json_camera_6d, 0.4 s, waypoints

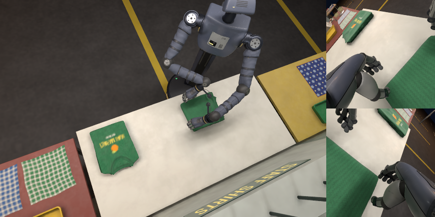R 214 -72 1649, -5 32 95, -88 43 -19, 49, tips 15 15 125, 21 79 126, 4 79 125, -12 79 122, -28 82 109. L 239 116 1582, -5 34 94, 99 -10 9, 50, tips 15 -16 124, 21 -80 125, 4 -82 125, -12 -79 122, -27 -81 109. Base. Camera 1584, 11 -35 -93
{"right": {"position": [0.214, -0.072, 1.649], "rotation": [0.471, 0.843, -0.259, -0.880, 0.433, -0.194], "gripper": 0.049, "thumb": [0.015, 0.015, 0.125], "index": [0.021, 0.079, 0.126], "middle": [0.004, 0.079, 0.125], "ring": [-0.012, 0.079, 0.122], "little": [-0.028, 0.082, 0.109]}, "left": {"position": [0.239, 0.116, 1.582], "rotation": [-0.120, -0.937, 0.328, 0.991, -0.096, 0.088], "gripper": 0.050, "thumb": [0.015, -0.016, 0.124], "index": [0.021, -0.080, 0.125], "middle": [0.004, -0.082, 0.125], "ring": [-0.012, -0.079, 0.122], "little": [-0.027, -0.081, 0.109]}, "base": [0.000, 0.000, 0.000]}

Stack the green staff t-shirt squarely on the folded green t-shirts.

{"right": {"position": [0.186, -0.051, 1.647], "rotation": [0.484, 0.837, -0.256, -0.875, 0.455, -0.167], "gripper": 0.040, "thumb": [0.015, 0.019, 0.124], "index": [0.021, 0.077, 0.126], "middle": [0.004, 0.077, 0.125], "ring": [-0.012, 0.078, 0.122], "little": [-0.028, 0.082, 0.109]}, "left": {"position": [0.245, 0.133, 1.590], "rotation": [-0.209, -0.925, 0.317, 0.978, -0.194, 0.078], "gripper": 0.045, "thumb": [0.015, -0.015, 0.124], "index": [0.021, -0.078, 0.125], "middle": [0.004, -0.078, 0.125], "ring": [-0.012, -0.079, 0.122], "little": [-0.028, -0.080, 0.109]}, "base": [0.000, 0.000, 0.000]}
